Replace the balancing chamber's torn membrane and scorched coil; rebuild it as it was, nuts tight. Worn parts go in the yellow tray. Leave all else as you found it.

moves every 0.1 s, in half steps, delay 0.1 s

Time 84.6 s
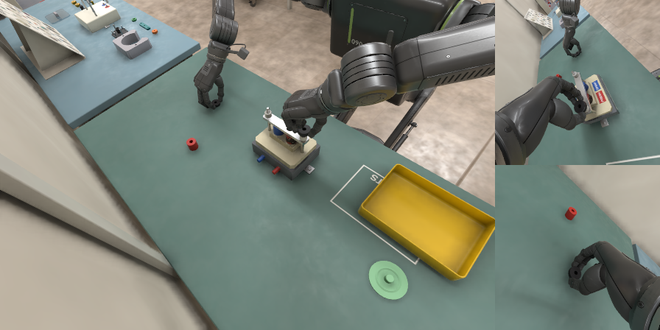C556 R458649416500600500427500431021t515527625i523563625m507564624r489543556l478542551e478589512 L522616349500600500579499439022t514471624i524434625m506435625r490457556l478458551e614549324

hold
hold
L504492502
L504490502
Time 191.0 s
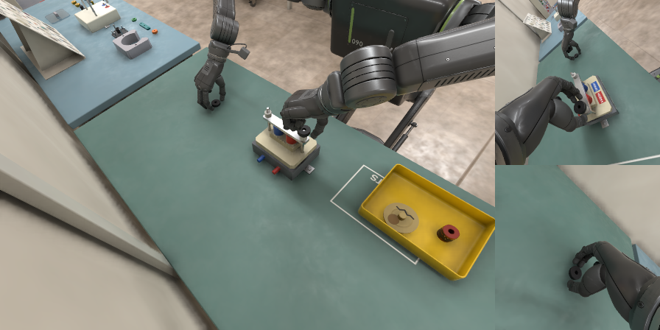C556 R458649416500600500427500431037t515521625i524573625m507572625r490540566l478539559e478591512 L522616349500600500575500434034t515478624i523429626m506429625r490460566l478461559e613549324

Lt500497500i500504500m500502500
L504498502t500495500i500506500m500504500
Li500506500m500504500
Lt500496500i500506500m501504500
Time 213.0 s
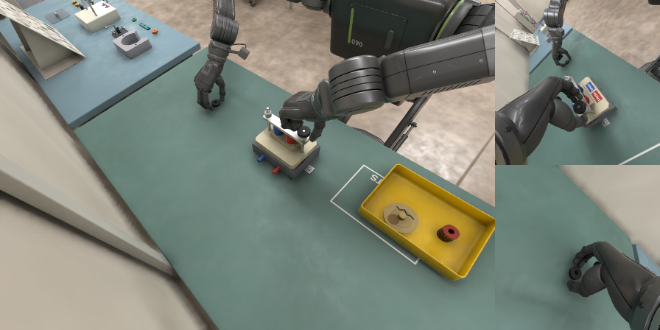C556 R458649416500600500427500431037t515521625i524573625m507572625r490540566l478539559e478591512 L522617349501600500567500426035t515478625i524429626m506428626r490460566l479461560e611550324

L503498500
L504500499500500500500
hold
Lt500496500i500504500m500504500
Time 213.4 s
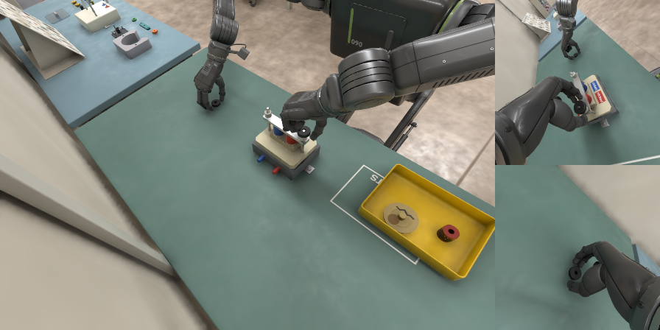C556 R458649416500600500427500431037t515521625i524573625m507572625r490540566l478539559e478591512 L522617349500600500574500433035t515478625i524429626m506428626r490460566l479461560e613548325

Lt500494500i500506500m500506500
Lt500494500i500506500m500506500e499508493
Lt500494499i500506499m500506499
L503498500t500498499i500502499m500502499e501512492
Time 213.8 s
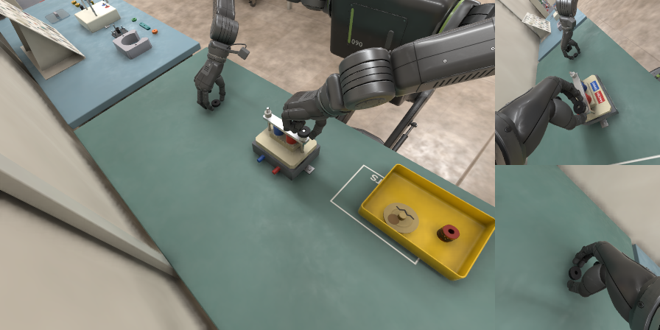C556 R458649416500600500427500431037t515521625i524573625m507572625r490540566l478539559e478591512 L522617349500600500575500433025t515474625i524434626m506433626r490460566l479461560e613548325

Lt500493498i499504499m500504498r500500499l500499499
L503498500500502500500t501488497i499505498m500506497r500500497l501500497
L503496500500514500500t501486496i499507498m500507497
L503496500500532500500r500500497l501500497
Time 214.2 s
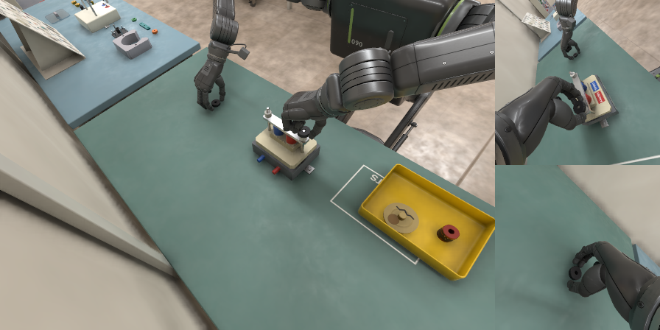C556 R458649416500600500427500431037t515521625i524573625m507572625r490540566l478539559e478591512 L522617349500600500574500433023t515473624i524435625m506434626r490460565l479461559e613550324

L503498500500564500500r500500497l501500497
L503498500500592500500m500507498
L503496500500606500500r500500497l500500498
L503496500500612500500
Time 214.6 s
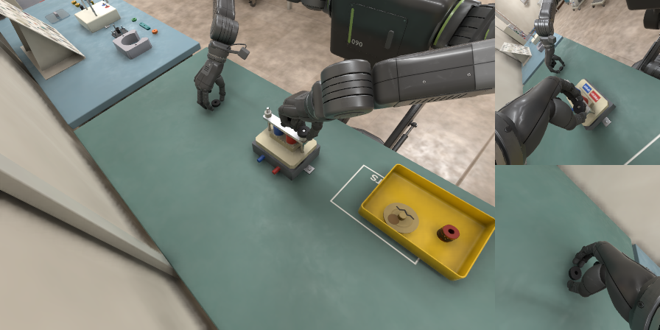C556 R458649416500600500427500431037t515521625i524573625m507572625r490540566l478539559e478591512 L522617349500600500539500408023t516472624i524435625m506434625r490460561l479461555e605558320

L503498500500612500500t500487497r500499497l500499498e401526533
L503498500500612500500
L503496500500610500500e415510550
L503498500499612498500r500499498l500499499
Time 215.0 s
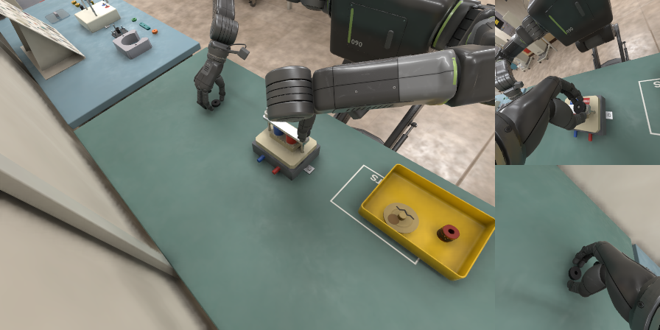C556 R458649416500600500427500431037t515521625i524573625m507572625r490540566l478539559e478591512 L522617349499600500460500409023t516472624i524435625m506434626r490460558l479460553e585565326

L504498502497612500500e439480562
L504498502497612500500e454450573
L504496502497612500500r499498499l500499499e470442571
L506498501499610498500
